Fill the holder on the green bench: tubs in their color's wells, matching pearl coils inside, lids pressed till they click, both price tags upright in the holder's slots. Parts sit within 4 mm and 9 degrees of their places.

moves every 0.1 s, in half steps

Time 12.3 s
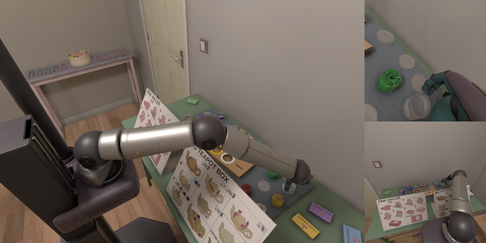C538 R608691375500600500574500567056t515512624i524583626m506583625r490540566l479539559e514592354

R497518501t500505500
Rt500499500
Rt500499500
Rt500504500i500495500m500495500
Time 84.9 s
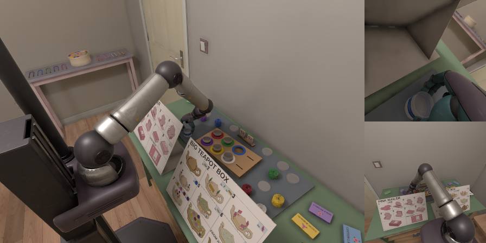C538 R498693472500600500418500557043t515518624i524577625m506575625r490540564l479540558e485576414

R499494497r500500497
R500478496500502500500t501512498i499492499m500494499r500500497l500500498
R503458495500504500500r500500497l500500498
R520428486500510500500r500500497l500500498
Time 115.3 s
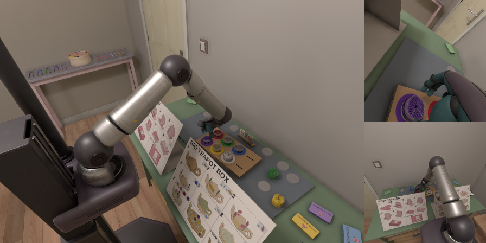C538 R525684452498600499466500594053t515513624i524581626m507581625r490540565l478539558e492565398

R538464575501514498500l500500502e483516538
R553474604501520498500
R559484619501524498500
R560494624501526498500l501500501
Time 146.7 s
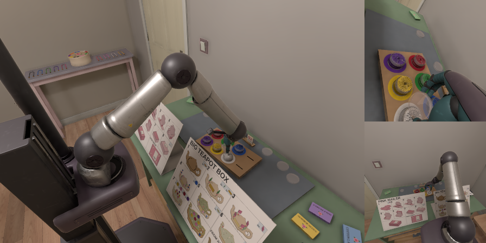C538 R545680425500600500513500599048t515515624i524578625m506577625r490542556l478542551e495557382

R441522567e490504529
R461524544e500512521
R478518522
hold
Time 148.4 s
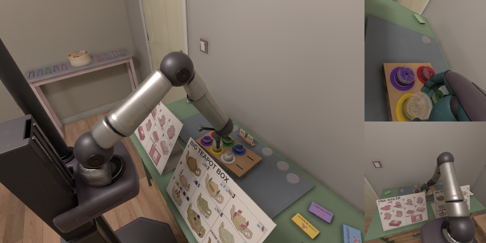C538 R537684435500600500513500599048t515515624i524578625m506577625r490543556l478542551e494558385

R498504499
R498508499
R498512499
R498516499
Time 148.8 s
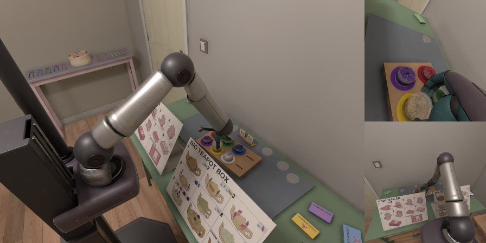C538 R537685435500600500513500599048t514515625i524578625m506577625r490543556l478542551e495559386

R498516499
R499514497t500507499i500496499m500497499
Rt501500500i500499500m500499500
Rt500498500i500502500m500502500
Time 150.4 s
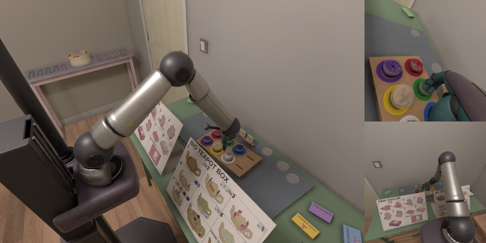C538 R548680429500600500525500597064t515508625i524586625m506586625r490540565l479539559e495558383

R619492430500542500500e522526490
R616496430500546500500e524530491
R612496433501546498500e523532492
R608498435501546498500e523536497
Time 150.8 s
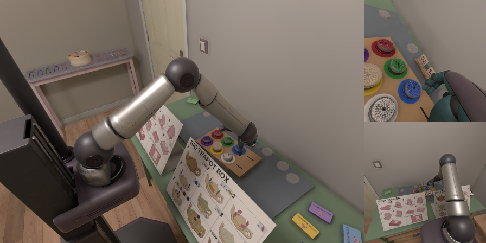C538 R567679418499600500548500588064t515507625i524586625m506586625r490540566l479539559e499562382

R607498437501546498500
R605498438500546500500
R606498439500548500500
R607498437498548499500
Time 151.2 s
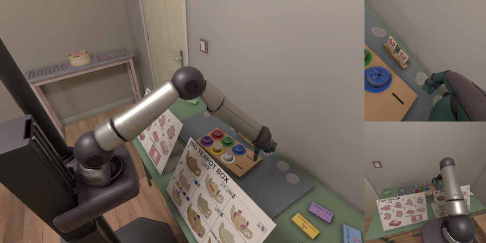C538 R585679407499600500569500572064t515507625i524586625m506586625r490540566l479539559e502569382

R610502436499546497500
R612506433499546497500
R615514432501544498500
R609528434500542500500
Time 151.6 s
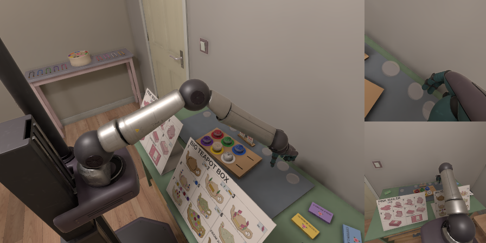C538 R603680396500600500585500552064t515507625i524586625m506586625r490540566l479539559e507581382

R600544442500538500500
R576554456499530497500
R545554473499520497500
R521542487499512497500
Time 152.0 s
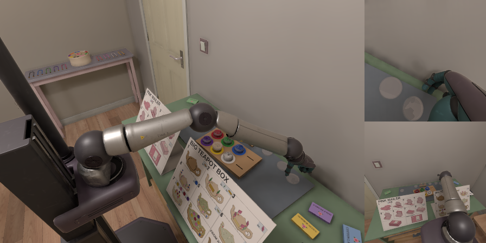C538 R617688388500600500593500536064t515507625i524586625m506586625r490540566l479539559e512600379

R505524496
hold
hold
hold
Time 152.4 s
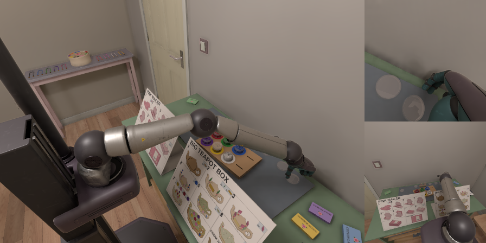C538 R618691388500600500594500533064t515507625i524586625m506586625r490540566l479539559e512604378

R498498499
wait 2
R497516498
R499534497500502500500i500499500
R499546497t500505500i500497500m500498500
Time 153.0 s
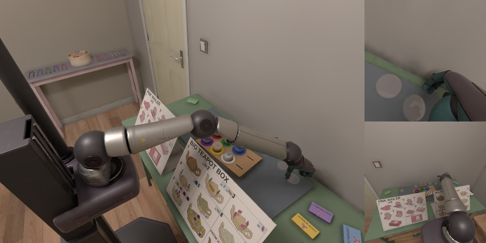C538 R618693387500600500594500533064t515507625i524586625m506586625r490540566l479539559e512606378

R498544499t500503500
R497528501t500504500i500497500m500497500
Rt500499500i500499500m500499500
Rt499500500
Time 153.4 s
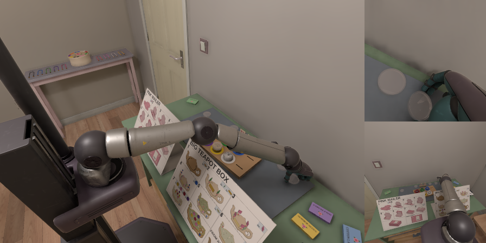C538 R619699387500600500595500532057t515511625i524583625m506584625r490540566l479539559e513611376

Rt500505500i500495500m500494500
Rt500510500m500490500
R497500498i500495500m500493500
Rt500499500i499500500m500495500
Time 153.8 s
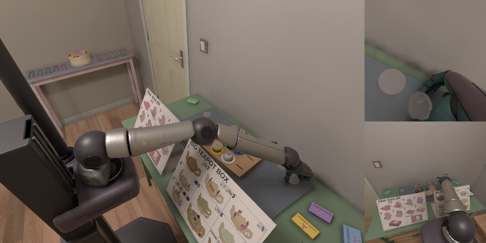C538 R618699387500600500595500532050t515514625i524579625m506577625r490540566l479539559e513611376

Rt500502499i499498500m500499499
Rt500508499i499495500m500497499r500500498l500501498
Rt501514498i500493499m500495498r500500497l501500497
Rm500495499l501501497
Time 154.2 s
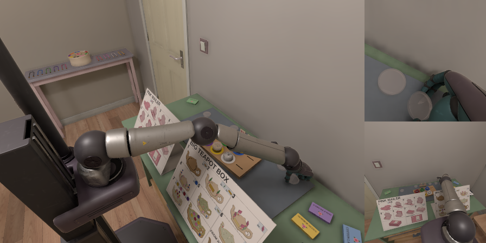C538 R619699387500600500595500532048t515514624i523579625m506577625r490540564l479539558e513611376

R497498498t501513498i500492499m500493499r500500497l501501497
R496480500500496500500r500500497
R492458502500492500500l500500498e499464511
R476424509500484500500r500500497l500500498e492418523
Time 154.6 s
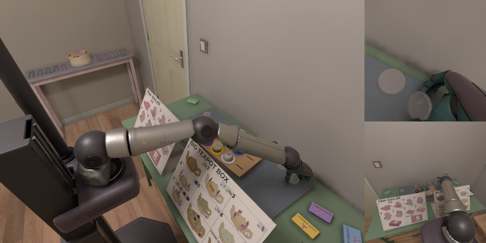C538 R618697387500600500594500534048t515515624i524578625m506576625r490540561l479540555e513609377

R455406518500476500500
R424406532500468500500r500501497l500501498
R399424544500460500500
R380448553502456501500
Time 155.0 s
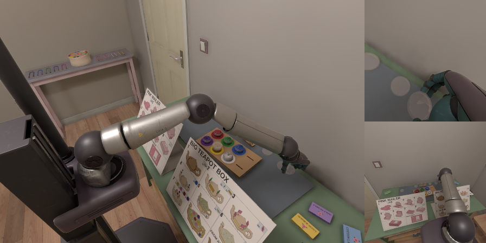C538 R609683392500600500588500548048t515515624i524578625m506576625r490541557l478541552e509588381

R371468555502452501500r499501499l500501499
R369484556502450501500e467410493
R371492555500450500500
R371496555499450502500r500501499l500500499
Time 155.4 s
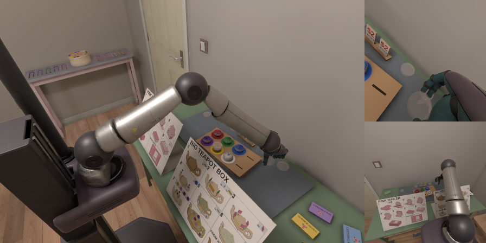C538 R588679401501600500572499570048t515515624i524578625m506576625r490542557l478542551e504570379

R371500555499452502500
R367502555499452502500
R367504555502454501500
R371510553502458501500e477464500
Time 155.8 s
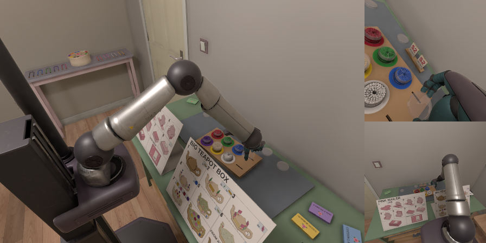C538 R567679411500600500550500586048t515515624i524578625m506576625r490543556l478542551e499561378

R382516550502464501500
R408522540499474502500
R437526526499482502500
R466520511
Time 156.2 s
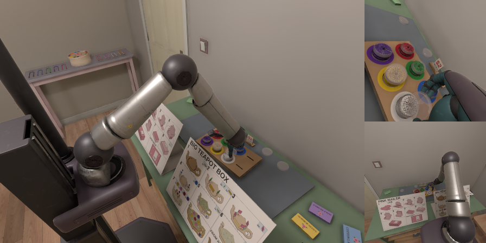C538 R551683418500600500535500594048t515515624i524578625m506576625r490543556l478542551e497558379

hold
hold
R498500499
hold
hold
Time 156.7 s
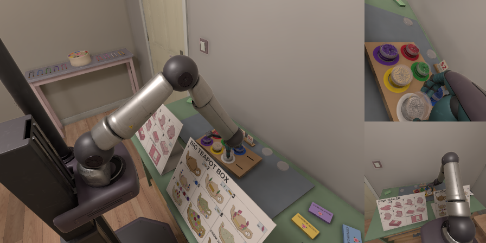C538 R549684419500600500533500594048t515515624i524578625m506576625r490543556l478542551e497559379

hold
R498502499501500498500
R500506500
R500512500
R500514500
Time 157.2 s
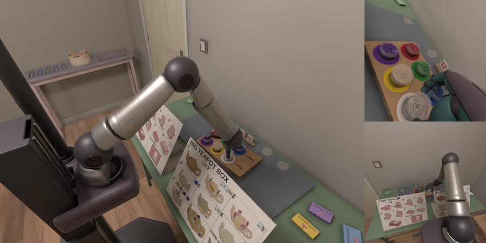C538 R549686419500600500533500594048t515515624i524578625m506576625r490543556l478542551e498559378

R500516500
R498516499t501510499i499494499m500495499
Rt500503500i500498500m500498500
Rt500499500i500501500m500501500
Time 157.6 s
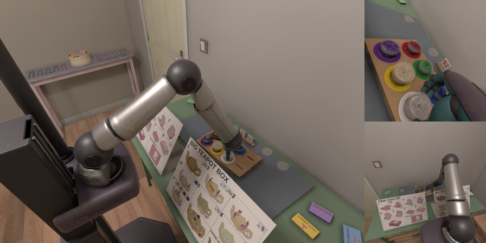C538 R549688419500600500533500594049t515513624i524578625m506577625r490543556l478542551e499561378

Rt500497500i500504500m500503500
Rt500496500i500505500m500505500
Rt500494500i500506500m500508500r500500503l501498504
Rt500497500i500504500m500506500r500499504l500499503
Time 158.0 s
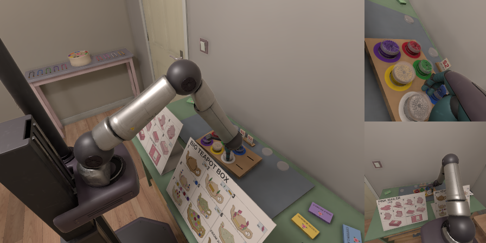C538 R549688419500600500533500594060t515508624i524584625m506583625r490542558l478540553e499562378

Rr500498507l501498506
R499496497r500499504
R501480498r500500504l500500503
R509460496500504500500t500499500i499501500m500502500r500500502l500500502
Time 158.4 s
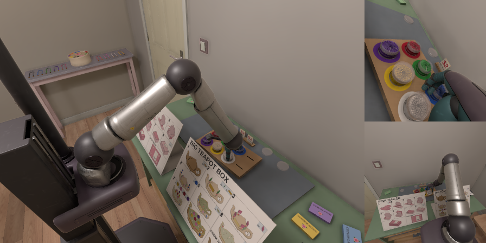C538 R550687419500600500533500594062t515508624i524585625m506585625r490541563l478540557e499561378

R542450492500514500500r500500502
R581454484500524500500m500501500r500500502
R617468477500534500500l501500501
R632480474500542500500r500499501
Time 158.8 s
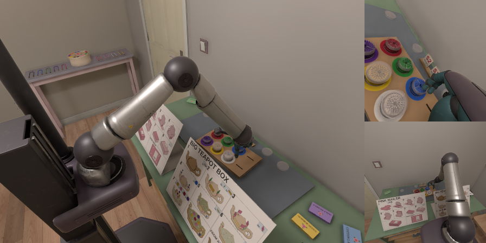C538 R563680416500600500546500589064t515507624i523586625m506587625r490541566l479539559e498560379

R635488474500546500500e521552528
R632494474501548498500e521558533
R630498475501550498500
R628502474501550498500
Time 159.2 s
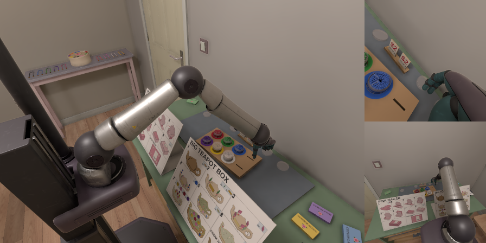C538 R585679412500600500568500573064t515507624i523586625m506587625r490540566l479539559e501569384

R631508473500550500500
R632516474500548500500
R624534477499546497500
R610550480499540497500
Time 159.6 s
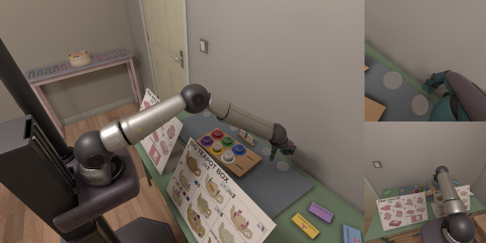C538 R606683407499600500585500553064t515507624i523586625m506587625r490540566l479539559e506586388

R575558485499530497500
R544554491501520498500
R516538496
R504518498501506498500
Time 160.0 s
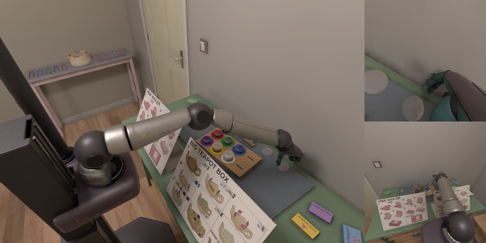C538 R614691406500600500590500543064t515507624i523586625m506587625r490540566l479539559e509603386

hold
R498500499
hold
hold
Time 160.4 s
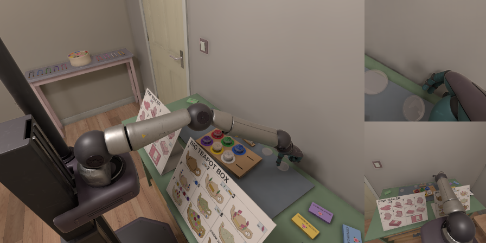C538 R614691406500600500591500542064t515507624i523586625m506587625r490540566l479539559e509604386

R499516497
R499534497t500501500i500499500
R499546497t500506500i500497500m500498500
R498544499t500503500m500497500
